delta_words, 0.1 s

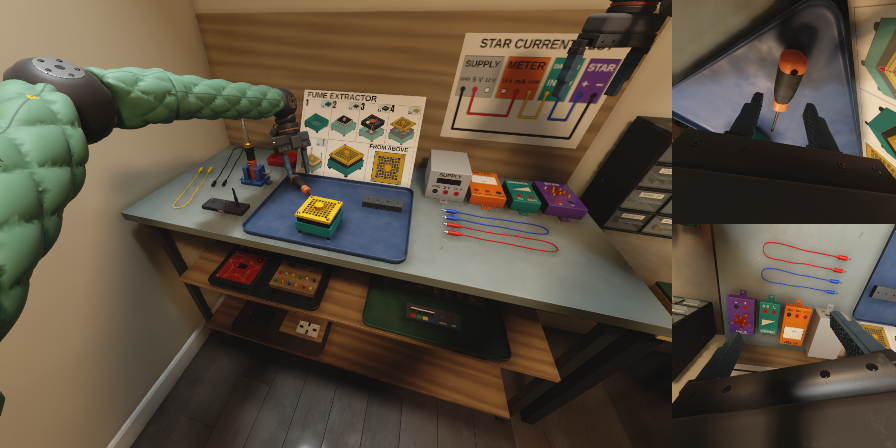R 513 113 582, 0 100 0, -99 0 -11, 110. L -125 395 777, 18 94 -28, 84 0 55, 52. Camera 1260, 0 62 78, 100 0 0

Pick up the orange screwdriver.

R right 0 tipaway 0 L down 21
